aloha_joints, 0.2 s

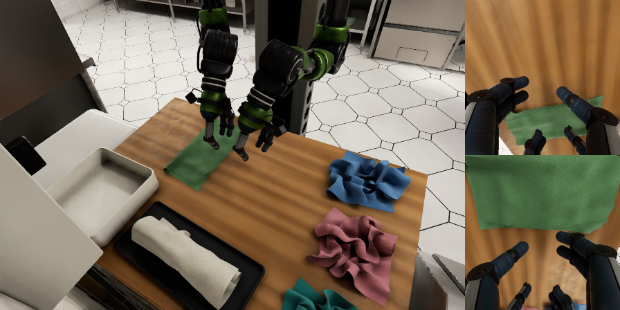R joints -36 12 104 -18 -80 -149, 507 56 82, 0 6 -100, -100 -7 0, 39, tips 0 -29 146, 12 27 147, -12 28 147. L joints -4 1 118 13 -79 167, 511 161 82, 0 -5 -100, 94 -34 2, 39, tips 0 29 146, 12 -27 147, -12 -27 147. Torso joints 686. Base. Camera 960 398 600, -57 -39 -72, -50 87 -7
[-0.066, 0.017, 2.054, 0.226, -1.383, 2.910, 0.31, 0.000, 0.029, 0.146, 0.012, -0.027, 0.147, -0.012, -0.027, 0.147, -0.634, 0.209, 1.815, -0.320, -1.392, -2.606, 0.31, 0.000, -0.029, 0.146, 0.012, 0.027, 0.147, -0.012, 0.028, 0.147, 0.686, 0.000, 0.000, 0.000]

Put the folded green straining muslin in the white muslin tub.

[-0.063, 0.016, 2.054, 0.228, -1.384, 2.908, 0.31, 0.000, 0.029, 0.146, 0.012, -0.028, 0.147, -0.012, -0.028, 0.147, -0.636, 0.211, 1.813, -0.322, -1.392, -2.604, 0.31, 0.000, -0.029, 0.146, 0.012, 0.027, 0.147, -0.012, 0.028, 0.147, 0.686, 0.000, -0.053, 0.000]
